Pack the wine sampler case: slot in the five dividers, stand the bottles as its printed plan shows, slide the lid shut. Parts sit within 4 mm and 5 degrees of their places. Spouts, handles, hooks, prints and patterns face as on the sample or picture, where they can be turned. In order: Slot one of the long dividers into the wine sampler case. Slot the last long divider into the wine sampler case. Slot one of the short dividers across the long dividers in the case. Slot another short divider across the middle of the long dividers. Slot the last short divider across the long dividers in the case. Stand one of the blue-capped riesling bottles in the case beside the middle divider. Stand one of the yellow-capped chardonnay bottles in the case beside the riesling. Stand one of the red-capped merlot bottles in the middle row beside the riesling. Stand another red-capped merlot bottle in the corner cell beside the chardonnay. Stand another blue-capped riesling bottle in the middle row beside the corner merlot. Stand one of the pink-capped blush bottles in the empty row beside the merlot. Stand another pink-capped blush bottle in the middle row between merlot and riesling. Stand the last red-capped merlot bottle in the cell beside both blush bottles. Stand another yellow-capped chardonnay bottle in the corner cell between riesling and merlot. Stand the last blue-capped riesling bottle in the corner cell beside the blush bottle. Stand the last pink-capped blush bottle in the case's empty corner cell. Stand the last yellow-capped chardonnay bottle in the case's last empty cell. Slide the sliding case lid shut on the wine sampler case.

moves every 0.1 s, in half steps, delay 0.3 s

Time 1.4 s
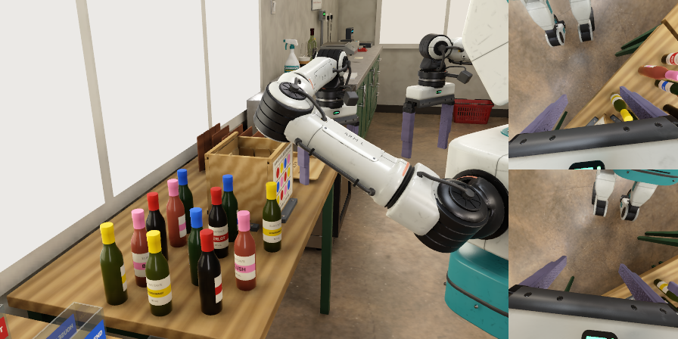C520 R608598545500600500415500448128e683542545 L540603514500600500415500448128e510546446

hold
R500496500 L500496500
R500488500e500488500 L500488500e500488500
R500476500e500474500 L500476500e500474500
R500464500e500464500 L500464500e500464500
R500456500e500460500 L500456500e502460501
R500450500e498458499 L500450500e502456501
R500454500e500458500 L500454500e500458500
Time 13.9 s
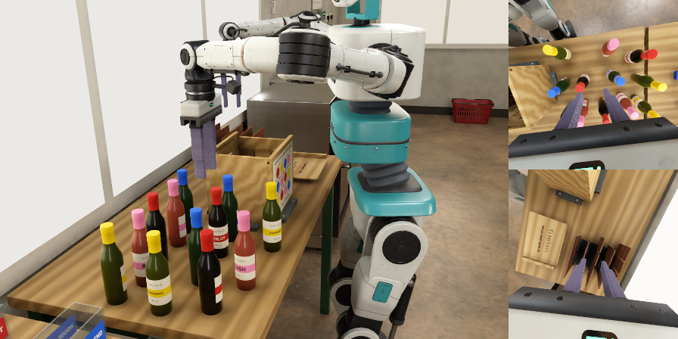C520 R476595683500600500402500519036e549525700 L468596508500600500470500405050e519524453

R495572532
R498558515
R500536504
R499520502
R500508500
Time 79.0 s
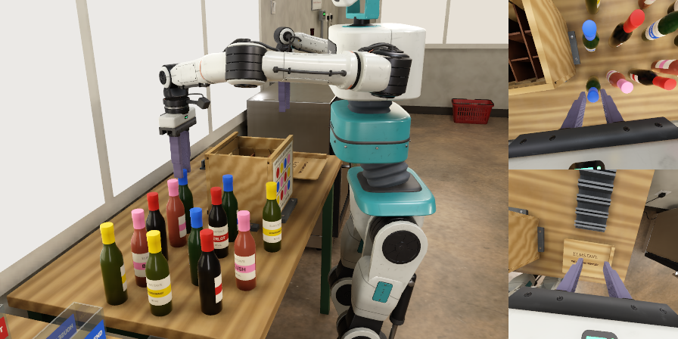C520 R525598684500600500530500595050e594552704 L447614553500600500470500405036e494533497

hold
hold
hold
hold
hold
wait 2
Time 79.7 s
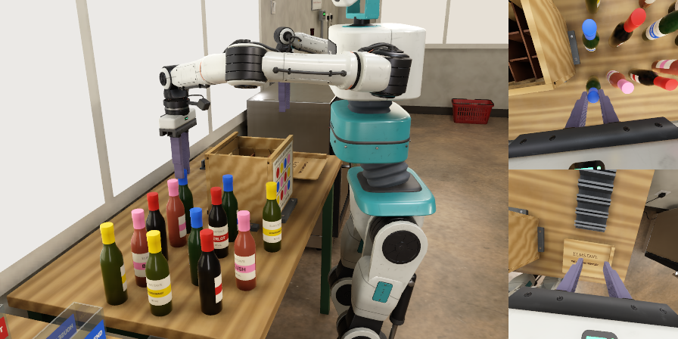C520 R525598685500600500530500595050e594552704 L447614554500600500470500405026e494533497

L500486500
L500468500
L497438501
L499414502
L500400500
L500396500e510448506
L500396500e512446512
Re502492501 L502396501
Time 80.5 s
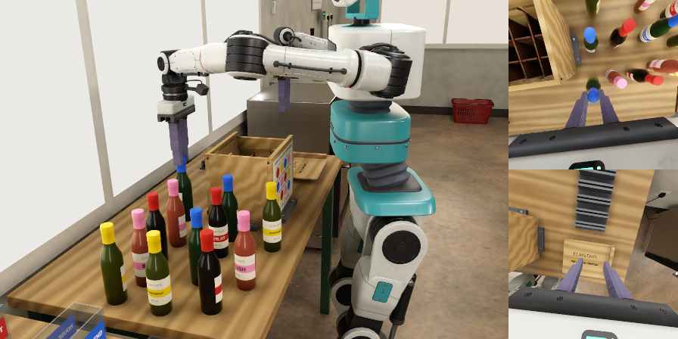C520 R525598685500600500531500595050e594552704 L446599554500600500470500405026e495525496

L504396505
L507398509
L516408521
L528424535
L542448555
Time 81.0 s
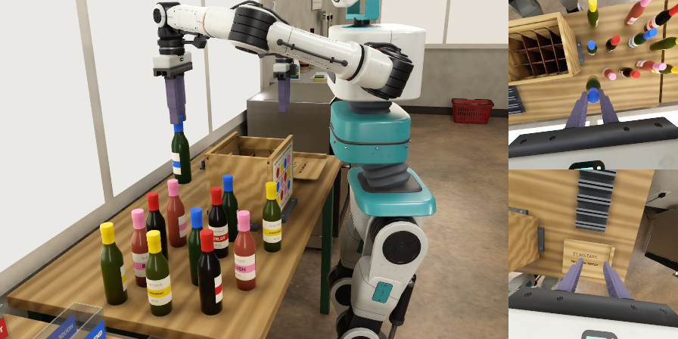C520 R525598684500600500530500595050e594552704 L447570554500600500470500405026e499512501

L556468570
L563482579
L563492582
L565498583e510486546
L563498582e513484549
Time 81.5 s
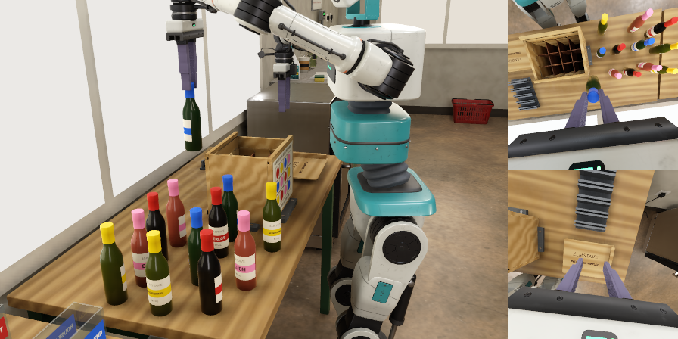C520 R525598684500600500530500595050e594552704 L458554568500600500470500405026e502504510

L563498579e513490552
L562500576e514494555
L552502565e515496549
L539504548e511498537
L521512527e503504518
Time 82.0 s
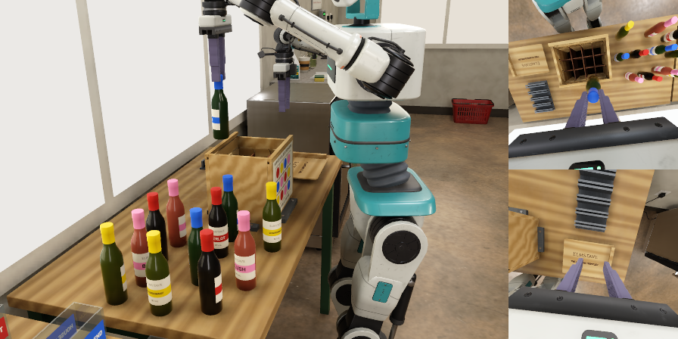C520 R525598685500600500530500595050e594551704 L476554591500600500470500405026e505502525

L510520511e497506505
L501518503
L500510500
hold
hold
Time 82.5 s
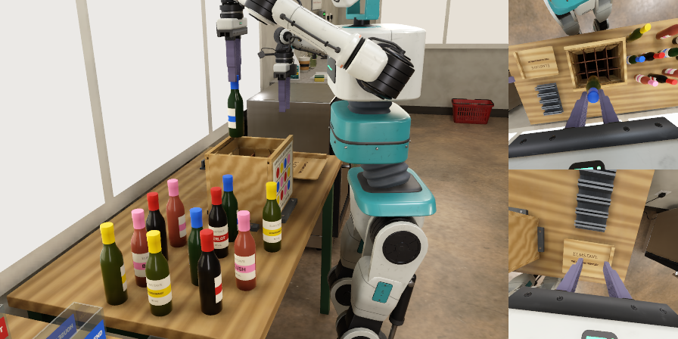C520 R525598684500600500530500595050e594552704 L483558600500600500470500405026e506502529

hold
L500510500
L500526500
L500544500
L500556500
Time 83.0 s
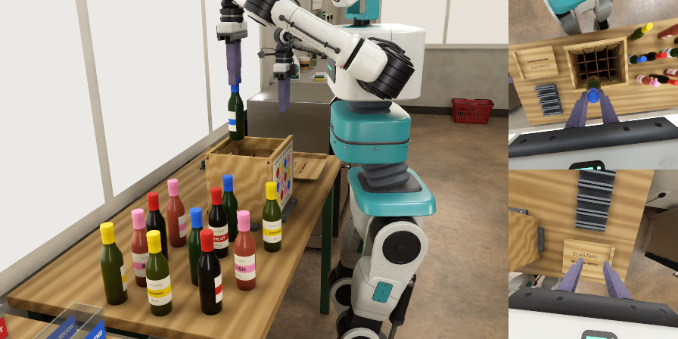C520 R525598685500600500530500595050e594552704 L483560600500600500470500405026e506503529

L502556501
L502548501
L500544500
L499544497
L500552500
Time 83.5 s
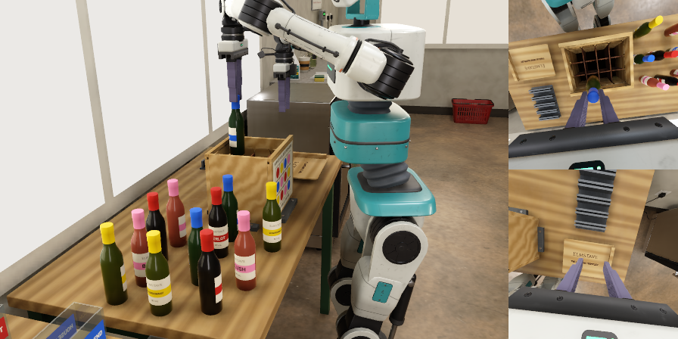C520 R525598685500600500531500595050e594552704 L483574601500600500470500405026e502509527

L500564500e490524501
L502572501e491526504
L503574499e490532506
L501574498498500499500e490538506
L500570500e492534505
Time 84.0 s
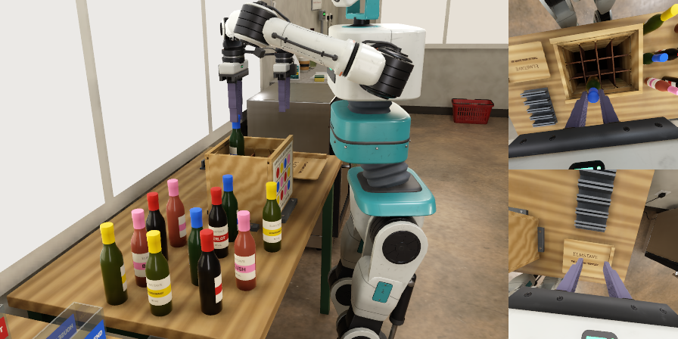C520 R525598685500600500531500595050e594551704 L483591601500600500470500405026e499516527

L500556500e495526504
L500540500e497518501
L500526500
L500518500
L500510500
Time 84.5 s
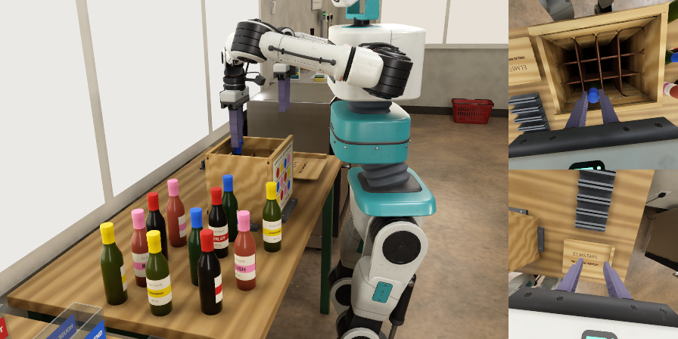C520 R525598685500600500531500595050e594552704 L483609600500600500470500405026e497524529

L500502500
hold
hold
L500502500500500500510
L500502500500500500507
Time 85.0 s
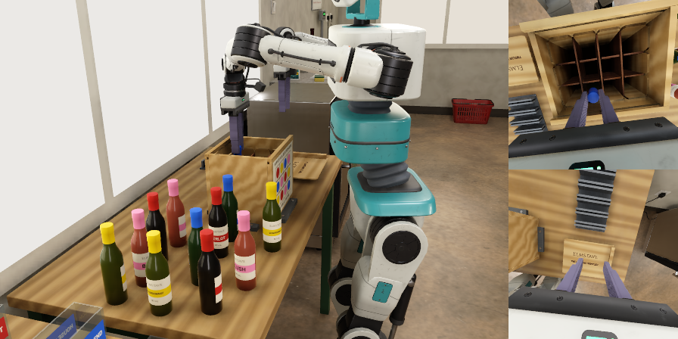C520 R525598684500600500530500595050e594551704 L483612600500600500470500405026e497526529

hold
hold
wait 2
L500492500
L500476500
L501458494
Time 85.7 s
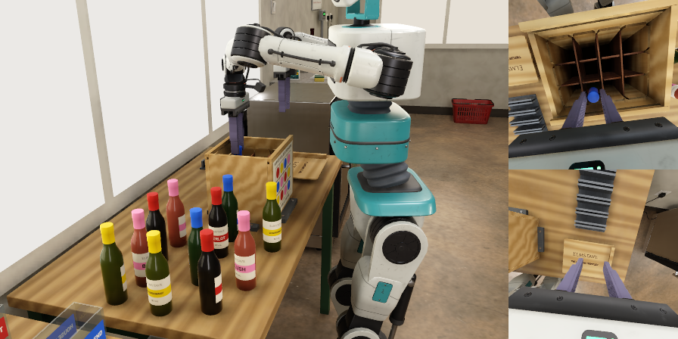C520 R525598684500600500531500595050e594551704 L483612600500600500470500405033e497526529

L507442481
L513446459500500500503
L522466432
L527486411500500500506
L530496402e502476402
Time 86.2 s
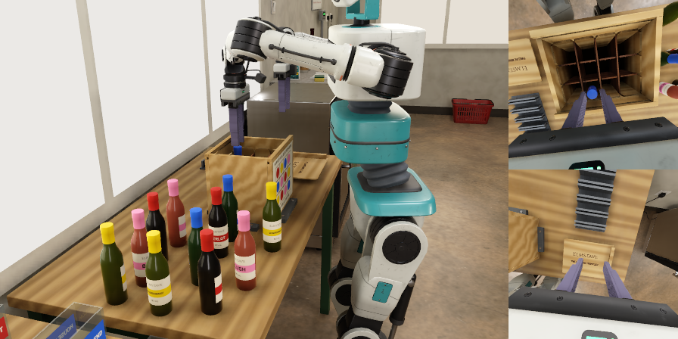C520 R525598685500600500530500595050e594551704 L484602597500600500470500405033e497519523

L532502396e510480401
L533502397e514488401
L533502397499500497505e521494401
L531504397e528496401
L531504397498500499503e536500400
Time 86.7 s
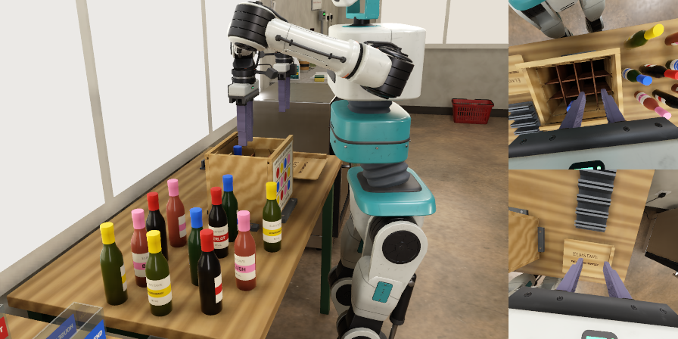C520 R525598685500600500530500595050e594551704 L492599572499600500469500405039e499513496

L532502396e544504403
L532504396e552512401
L531508397e559518405
L528516410e557522420
L522526432e546526439
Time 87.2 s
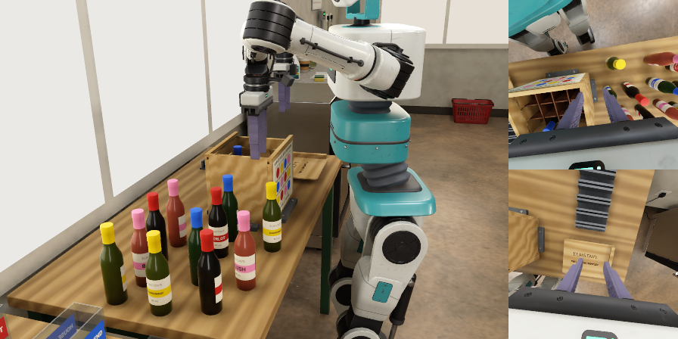C520 R525598685500600500531500595050e594551704 L501599543499600501470501405047e510514467

L514528457497500498503e525522466
R499500502 L505522480e506512490
L500512496
L500506500500500500500
L500502500
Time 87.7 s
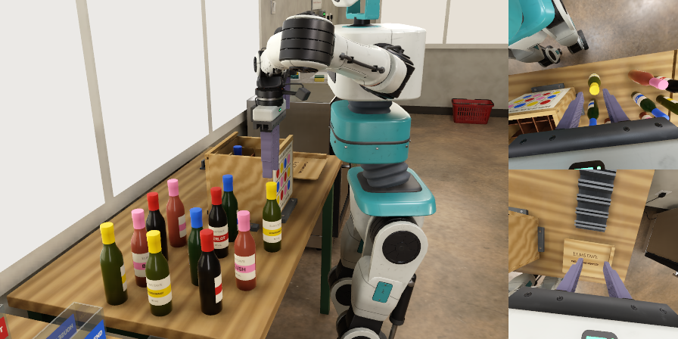C520 R525598684500600500531500595050e594551704 L507604525500600500470500405047e521520453

hold
hold
hold
hold
L499508502500500500495
L501516503500500500489
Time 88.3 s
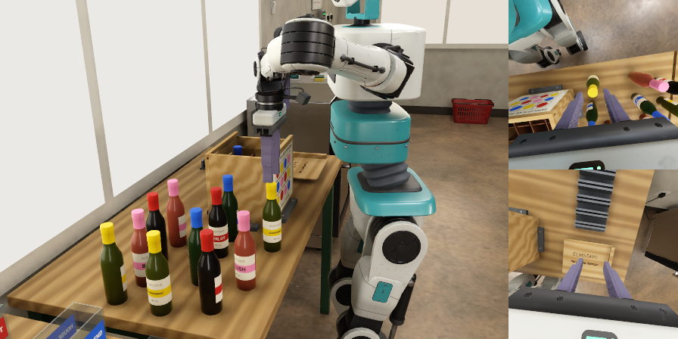C520 R525598685500600500531500595050e594551704 L507606524500600500470500405050e521520453

L502526501
L500532500500500500496
L500528500
L500518500
L500510500
